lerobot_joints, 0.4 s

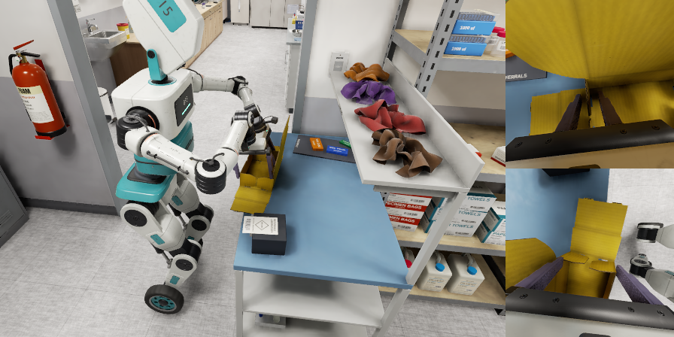R joints 80 27 -81 112 -106 94 -2, 424 -56 891, 17 5 -98, -98 9 -17, 128. L joints 71 42 -84 117 -130 81 -110, 498 143 841, 44 -4 -90, -10 -100 0, 40. Torso joints 329. Base. Camera 521 -1021 1621, -9 81 -58, 99 12 2
{"right_j1.pos": 80.0, "right_j2.pos": 26.8, "right_j3.pos": -80.6, "right_j4.pos": 112.4, "right_j5.pos": -106.1, "right_j6.pos": 93.7, "right_j7.pos": -1.7, "right_grip.pos": 100, "left_j1.pos": 71.3, "left_j2.pos": 42.4, "left_j3.pos": -84.0, "left_j4.pos": 116.6, "left_j5.pos": -130.0, "left_j6.pos": 80.6, "left_j7.pos": -110.0, "left_grip.pos": 31, "t1.pos": 328.5, "forward.pos": 0.0, "left.pos": 0.0, "turn_left.pos": 0.0}

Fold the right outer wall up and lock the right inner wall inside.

{"right_j1.pos": 79.6, "right_j2.pos": 26.8, "right_j3.pos": -80.9, "right_j4.pos": 111.9, "right_j5.pos": -106.6, "right_j6.pos": 93.1, "right_j7.pos": -2.0, "right_grip.pos": 99, "left_j1.pos": 69.1, "left_j2.pos": 47.2, "left_j3.pos": -85.8, "left_j4.pos": 125.7, "left_j5.pos": -136.7, "left_j6.pos": 80.1, "left_j7.pos": -106.6, "left_grip.pos": 0, "t1.pos": 328.3, "forward.pos": 0.0, "left.pos": 0.0, "turn_left.pos": 0.0}
